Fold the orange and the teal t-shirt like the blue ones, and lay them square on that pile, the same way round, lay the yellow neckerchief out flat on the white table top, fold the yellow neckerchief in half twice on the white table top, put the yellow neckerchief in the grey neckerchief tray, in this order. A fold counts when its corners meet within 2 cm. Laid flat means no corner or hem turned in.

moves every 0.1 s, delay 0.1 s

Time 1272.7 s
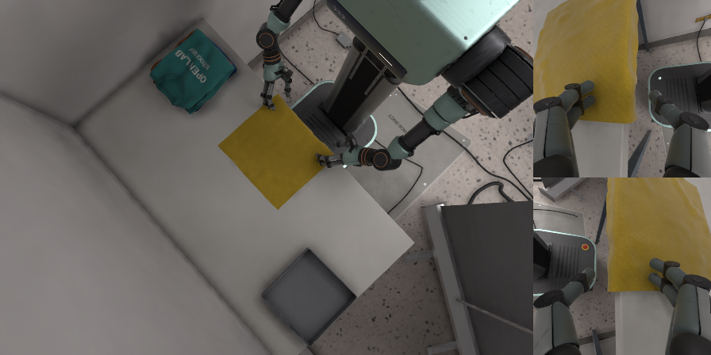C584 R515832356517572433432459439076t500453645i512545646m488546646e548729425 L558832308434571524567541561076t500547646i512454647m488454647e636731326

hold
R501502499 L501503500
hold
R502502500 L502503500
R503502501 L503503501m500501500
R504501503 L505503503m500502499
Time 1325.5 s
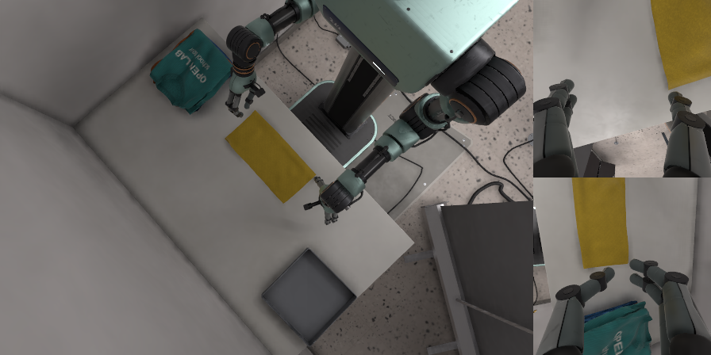C584 R485785334493588454431462438020t500481646i512518646m488518647e551745410 L551817264500600500471500596126t500575645i512426647m488426647e612750314

B505467500
B507454501
R498503502 B509444501
B511437501
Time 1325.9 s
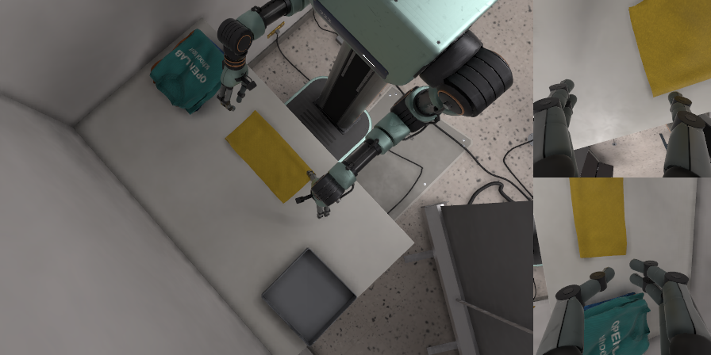C584 R476785341493588454431462438020t500481646i512518646m488518647e541745418 L543817271500600500471500596126t500575645i512426647m488426647e602750322

R502501498 B511435500
B511438501
B510442501
R499500507 B508448501
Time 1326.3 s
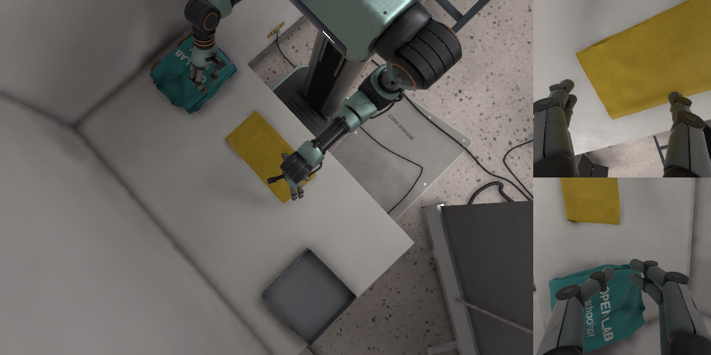C584 R456785356493589454431462438020t500481646i512518646m488518647e518745437 L522818286500600501471499596126t500575645i512426647m488426647e581749340

R495501505 B506457500
B505469500
R502498496501500500500 B503484500
hold
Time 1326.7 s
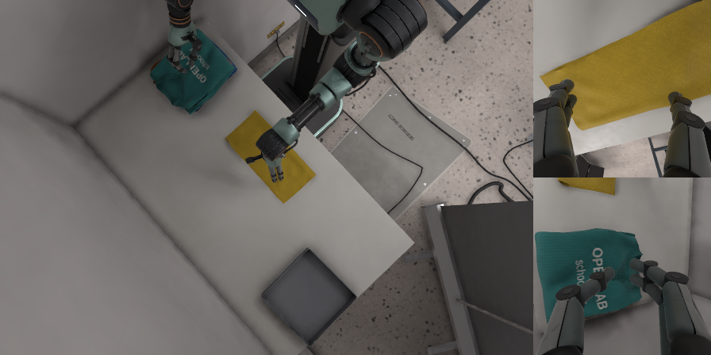C584 R439786371493588453431462438020t500481646i512518646m488518647e501744452 L506817301501600499471501596126t500575645i512426647m488426647e565749353

hold
hold
hold
hold
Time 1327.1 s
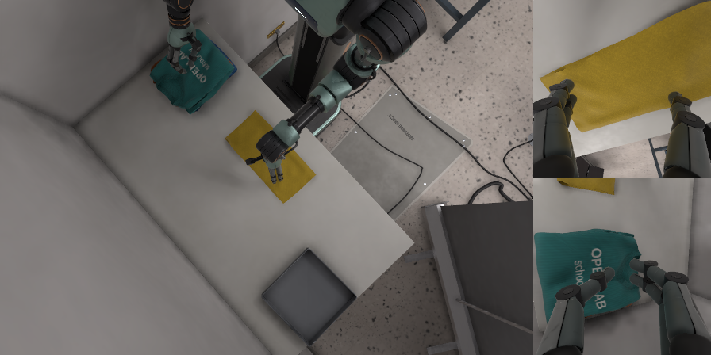C584 R441785369493589454432462438020t500481646i512518646m488518647e500745452 L507818299500600500471500596126t500575645i512426647m488426647e564749353

hold
R500500500
hold
hold
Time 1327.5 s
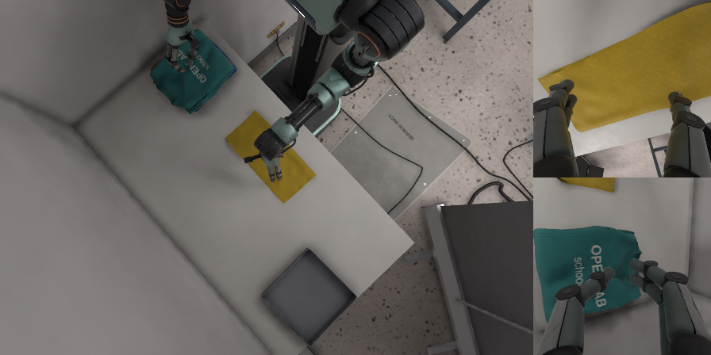C584 R439786370493589454431463438020t500481646i512518646m488518647e500745452 L506817300500600500471500596126t500575645i512426647m488426647e564749354

hold
Li500499500m500499500
Lt500505497i500494497m500494497
Lt500514491i500485492m500485492
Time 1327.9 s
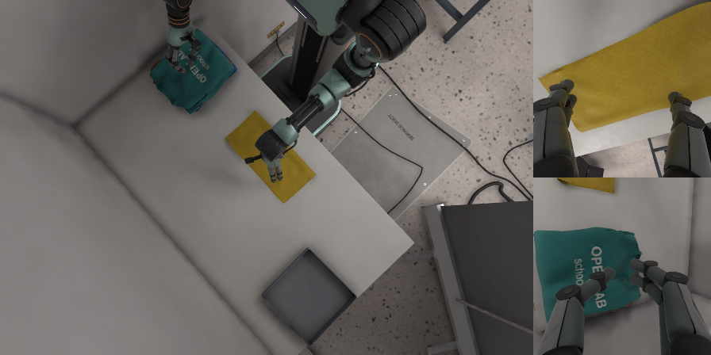C584 R440785370493589454431462438020t500481646i512518646m488518647e500745452 L506817300500600500471500596126t500575645i512426646m488426646e564749353

Lt500522484i500477486m500477486
Lt500522483i500477485m500476485
Li500484488m500483488
Lt500508493m500492493
